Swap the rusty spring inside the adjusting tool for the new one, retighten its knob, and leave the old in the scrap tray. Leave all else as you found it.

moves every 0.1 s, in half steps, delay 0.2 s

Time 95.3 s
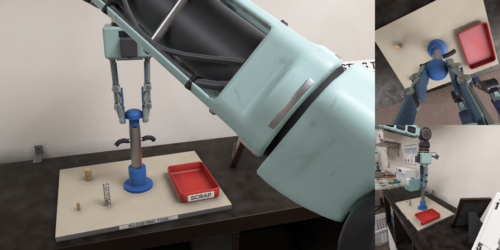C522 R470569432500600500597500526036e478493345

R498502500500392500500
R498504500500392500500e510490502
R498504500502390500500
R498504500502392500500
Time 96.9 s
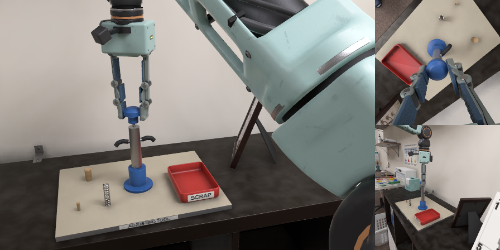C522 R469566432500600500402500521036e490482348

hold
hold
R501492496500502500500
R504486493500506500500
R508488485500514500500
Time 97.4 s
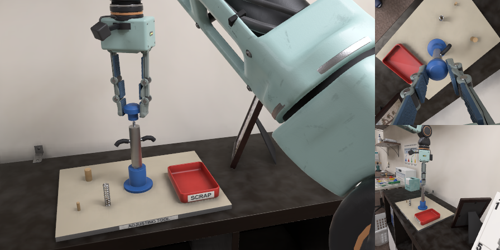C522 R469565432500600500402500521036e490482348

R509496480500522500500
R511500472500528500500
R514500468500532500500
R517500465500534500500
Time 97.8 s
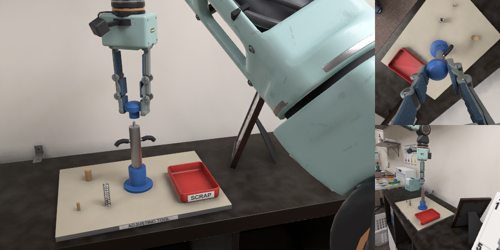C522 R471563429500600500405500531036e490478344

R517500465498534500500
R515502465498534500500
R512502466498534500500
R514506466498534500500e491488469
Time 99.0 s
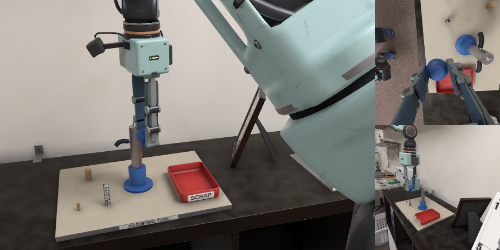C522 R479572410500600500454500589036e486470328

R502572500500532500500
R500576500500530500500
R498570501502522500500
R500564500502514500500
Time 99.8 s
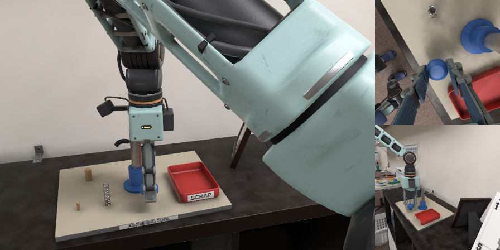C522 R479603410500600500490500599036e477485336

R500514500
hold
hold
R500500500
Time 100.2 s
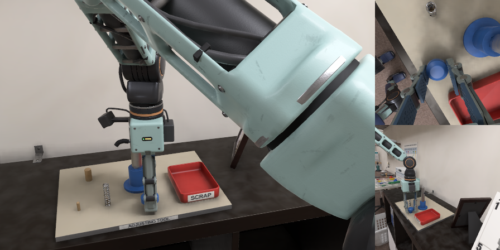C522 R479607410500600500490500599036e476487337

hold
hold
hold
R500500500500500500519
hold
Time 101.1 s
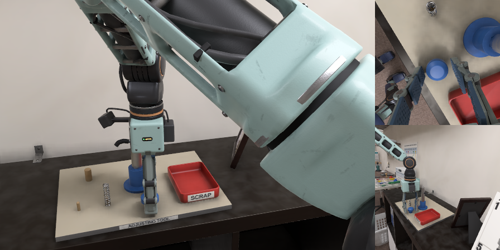C522 R479607410500600500490500599055e476487337

R500496500
R500484500
R500472500500502500500
R498464501502506500500
R497462503503512503500
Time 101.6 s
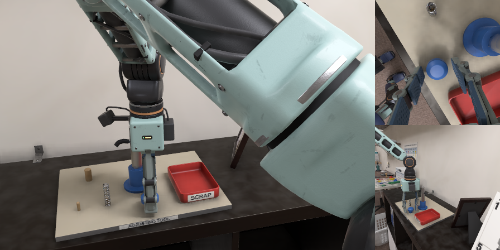C522 R479606410500600500490500599055e476487337

R499464506505520503500
R498468508507528506500
R498474508507530506500
R498474510509534506500
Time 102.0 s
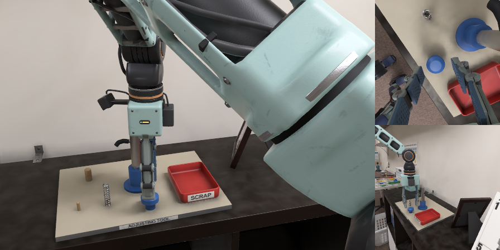C522 R479597411499600503499497600055e477482333

R498476510508534508500
R498476510508534510500
R497474512508532510500
R495474511510532511500
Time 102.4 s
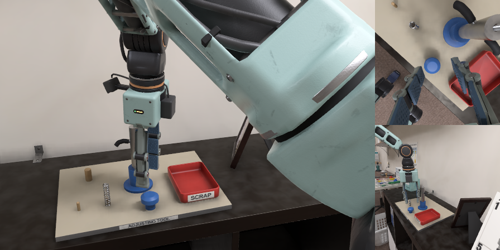C522 R478592413495599510524491597055e478479329

R497474512511532513500
R498474510513532515500
R498474510513528515500e510478476
R496474509514526518491e514476477
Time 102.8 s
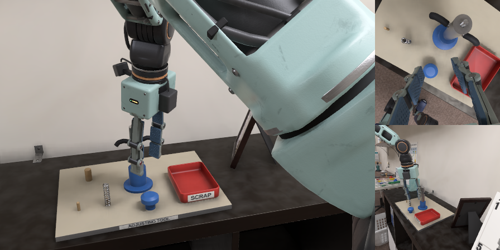C522 R477586415490598519548488587055e479475325

R495476511516526520500e522470479
R498476510518524521500e531468481
R498476510519520523500e539464485
R498476510519518523500e546464491
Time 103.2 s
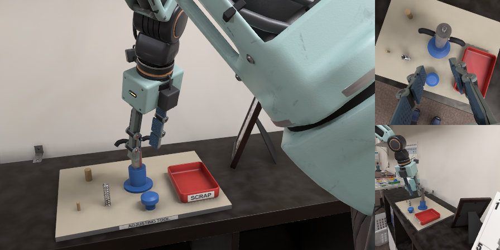C522 R476580418482593533567487573046e483469320

R498478510519518523500e550464496
R498480508519514525500e542472496
R499480506519514525500
R498480508519512523500
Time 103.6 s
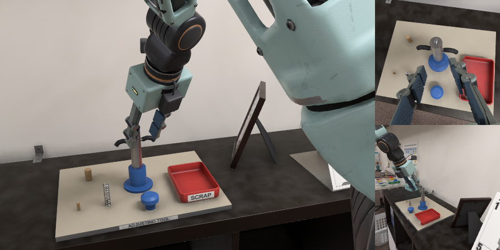C522 R476575420472582549579490561046e492461317

R498482508518510521500
R498486508515508516500
R499488506510504511500
R499494504504502507500
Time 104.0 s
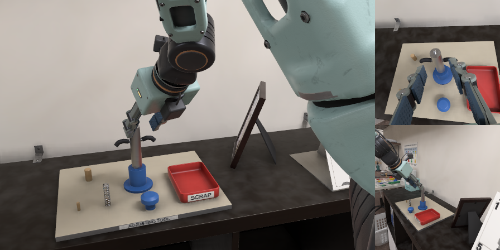C522 R475571421464569562585497553046e493460315

hold
hold
hold
R494508509
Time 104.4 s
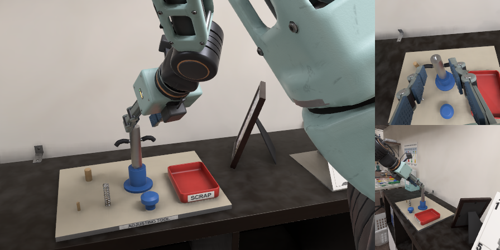C522 R475570422461564566586500550046e491462315

R487516521
R480524530
R478526532
R483522527502500500500
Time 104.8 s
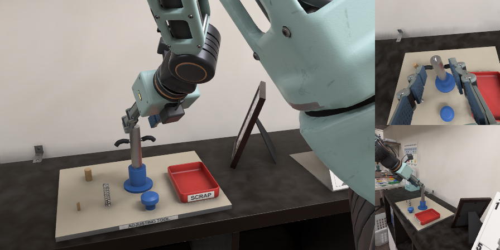C522 R474571424461564566586500551046e488464317

R487516518502500500468
R494510509
R497504505
hold
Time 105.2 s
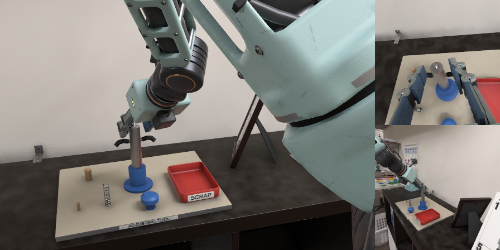C522 R470576430461564566586500551043e483470322

hold
R500488498
R500474498
R500458500
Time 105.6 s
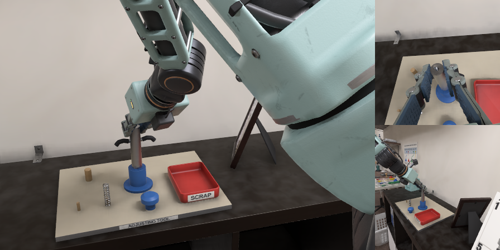C522 R470577431461564566586500551023e482471322

R500446500
R500430500
R500420498
R500416498
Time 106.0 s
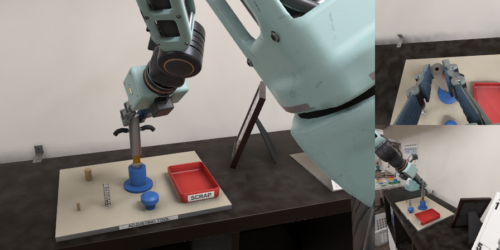C522 R470569430461564566586500550023e489464319

R498420500
R491434504
R480452507
R458476510
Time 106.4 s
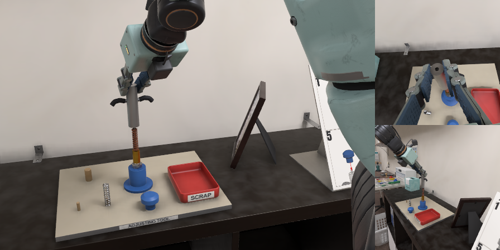C522 R470551430462564567586500550023e505454313

R439498512
R418514517e443526513
R411520519e432534516
R416532516e436538519
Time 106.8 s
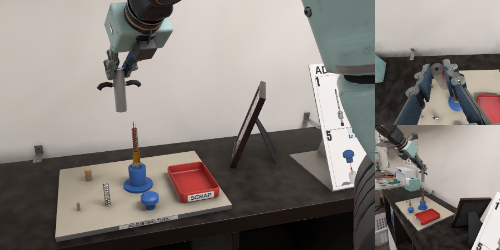C522 R461545432461564566586500550023e506453313

R424546514e439544522
R448562512e438548520
R469578507e431556512
R487584503e427564505
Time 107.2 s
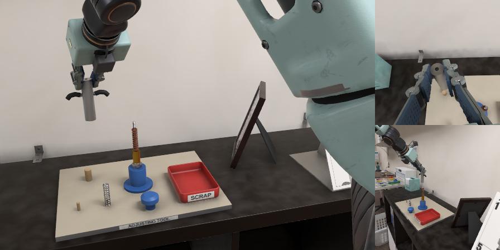C522 R443553436462564566586500550023e491462317

R496586501
R502576500
R502560500
R502542500
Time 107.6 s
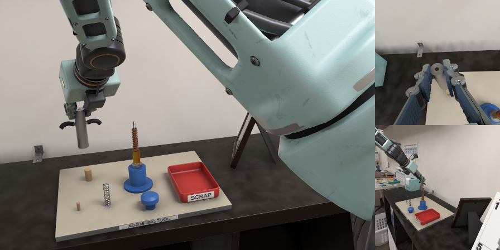C522 R438571437461564566586500551023e476475319

R500526500
R500512498
hold
hold
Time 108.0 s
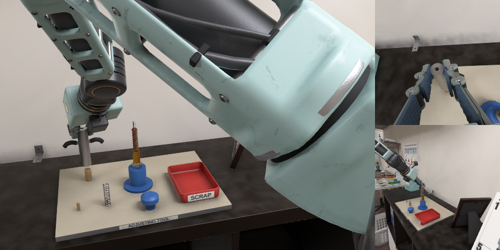C522 R438582437461564566586500550023e469484320

hold
R502502500
R502506499
R503508497
R500510498
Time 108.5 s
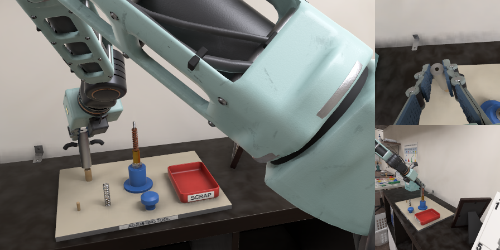C522 R439582437461564566586500550023e469484320

R500510500
R500510500
R500510500
R500510500
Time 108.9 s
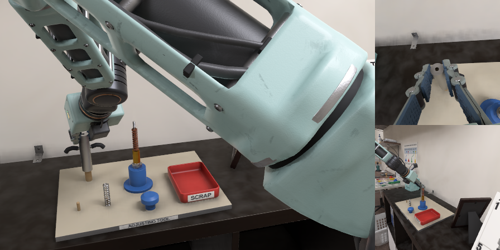C522 R439585437461564566586500550023e468486320

R500510500
R500510500
R500510500
R500510500
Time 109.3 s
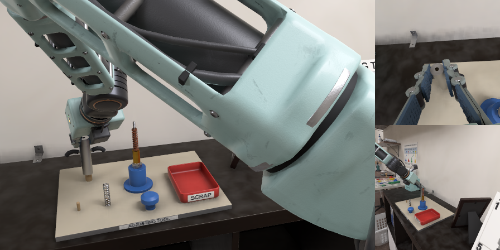C522 R439587437461564566586500550023e466488320

R500510500
R500510500
R500510498
R500510498
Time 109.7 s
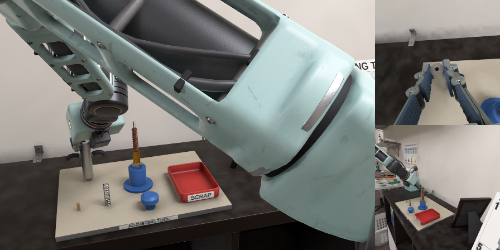C522 R439589437461564566586500550023e465490321

R500508500
hold
hold
hold
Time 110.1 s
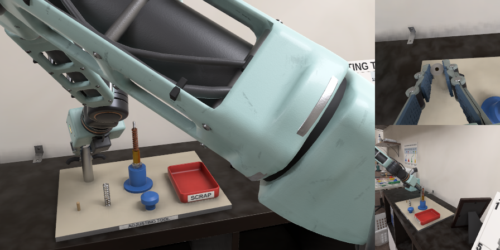C522 R439592437461564566586500551023e464492321

R500500500500500500523
hold
hold
hold
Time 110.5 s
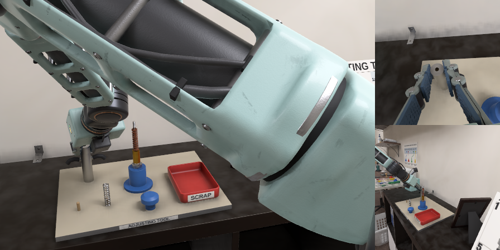C522 R439592437461564566586500551027e464492321

hold
hold
R503496495
R510486484
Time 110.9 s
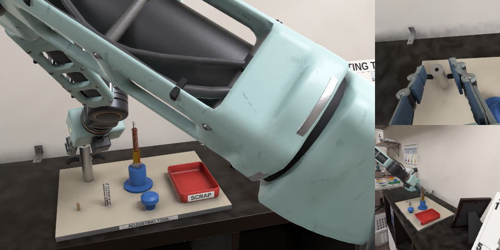C522 R439592437461564566586500550046e464492321

R517472471
R527460457
R544454455500502500491
R565454460498504500500
